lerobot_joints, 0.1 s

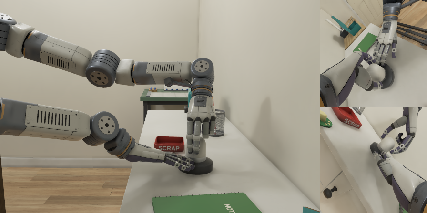R joints 63 -13 -92 46 -138 28 -156, 610 241 -19, 23 10 -97, 58 79 22, 34, tips 55 104 75, 26 147 90, 4 159 94, -18 145 97, -40 121 87. L joints 64 30 -29 31 76 -88 -86, 671 357 71, 1 0 -100, -28 96 0, 67, tips 15 -6 124, 24 -88 126, 7 -88 126, -10 -40 66, -21 -39 60. Torso joints 688. Base. Camera 938 -407 318, -43 88 -17, 90 44 0
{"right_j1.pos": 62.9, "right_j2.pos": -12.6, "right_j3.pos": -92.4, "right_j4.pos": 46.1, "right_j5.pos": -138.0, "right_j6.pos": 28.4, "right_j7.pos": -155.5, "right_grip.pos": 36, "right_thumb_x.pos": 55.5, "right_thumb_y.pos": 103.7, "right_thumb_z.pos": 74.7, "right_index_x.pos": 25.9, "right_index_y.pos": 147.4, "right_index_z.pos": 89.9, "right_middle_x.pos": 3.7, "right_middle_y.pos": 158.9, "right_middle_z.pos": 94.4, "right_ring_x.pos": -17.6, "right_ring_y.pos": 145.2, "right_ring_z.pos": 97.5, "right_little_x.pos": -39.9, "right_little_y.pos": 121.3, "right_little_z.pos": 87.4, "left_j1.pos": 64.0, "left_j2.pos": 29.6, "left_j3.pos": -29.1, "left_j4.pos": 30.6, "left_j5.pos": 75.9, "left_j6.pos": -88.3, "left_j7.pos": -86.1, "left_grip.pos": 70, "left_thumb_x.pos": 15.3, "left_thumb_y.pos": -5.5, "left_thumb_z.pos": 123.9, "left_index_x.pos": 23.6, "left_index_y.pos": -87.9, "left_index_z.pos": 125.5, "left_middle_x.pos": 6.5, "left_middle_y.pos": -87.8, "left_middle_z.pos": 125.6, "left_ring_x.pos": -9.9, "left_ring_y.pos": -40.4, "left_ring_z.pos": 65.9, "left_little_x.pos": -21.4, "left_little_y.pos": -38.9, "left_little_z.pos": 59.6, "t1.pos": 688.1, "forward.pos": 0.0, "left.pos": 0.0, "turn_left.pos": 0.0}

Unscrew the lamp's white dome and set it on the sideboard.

{"right_j1.pos": 63.6, "right_j2.pos": -16.1, "right_j3.pos": -93.7, "right_j4.pos": 40.2, "right_j5.pos": -130.3, "right_j6.pos": 30.9, "right_j7.pos": -162.1, "right_grip.pos": 19, "right_thumb_x.pos": 55.4, "right_thumb_y.pos": 103.7, "right_thumb_z.pos": 74.6, "right_index_x.pos": 30.4, "right_index_y.pos": 139.4, "right_index_z.pos": 98.5, "right_middle_x.pos": 5.6, "right_middle_y.pos": 146.6, "right_middle_z.pos": 108.6, "right_ring_x.pos": -17.9, "right_ring_y.pos": 144.6, "right_ring_z.pos": 97.9, "right_little_x.pos": -39.7, "right_little_y.pos": 123.0, "right_little_z.pos": 85.1, "left_j1.pos": 66.5, "left_j2.pos": 28.1, "left_j3.pos": -29.6, "left_j4.pos": 24.5, "left_j5.pos": 75.4, "left_j6.pos": -87.8, "left_j7.pos": -89.4, "left_grip.pos": 71, "left_thumb_x.pos": 15.2, "left_thumb_y.pos": -5.5, "left_thumb_z.pos": 123.8, "left_index_x.pos": 23.6, "left_index_y.pos": -87.4, "left_index_z.pos": 125.5, "left_middle_x.pos": 6.8, "left_middle_y.pos": -87.9, "left_middle_z.pos": 125.6, "left_ring_x.pos": -9.9, "left_ring_y.pos": -40.7, "left_ring_z.pos": 65.9, "left_little_x.pos": -21.0, "left_little_y.pos": -39.2, "left_little_z.pos": 59.8, "t1.pos": 687.5, "forward.pos": 0.0, "left.pos": -0.1, "turn_left.pos": 0.0}
